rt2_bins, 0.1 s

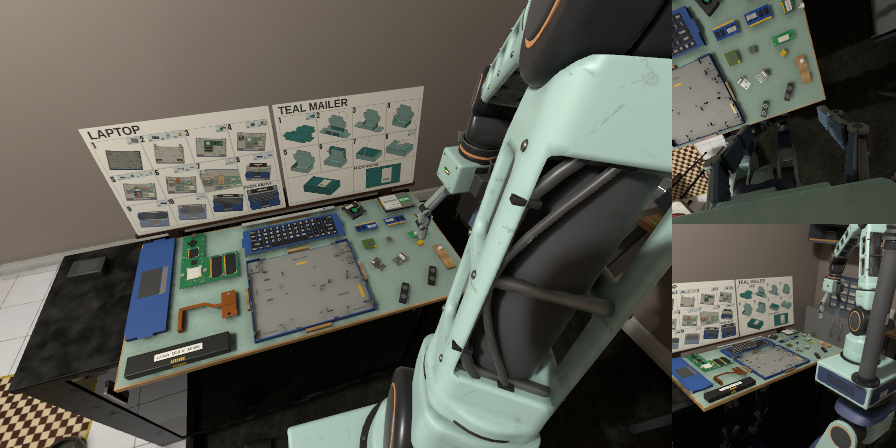R 366 -213 225, 0 0 -100, -2 -100 0, 109. Base. Camera -2 117 686, 68 -16 -72, -23 -97 0

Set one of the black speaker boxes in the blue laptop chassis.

0 126 135 114 128 128 114 114 128 128 128
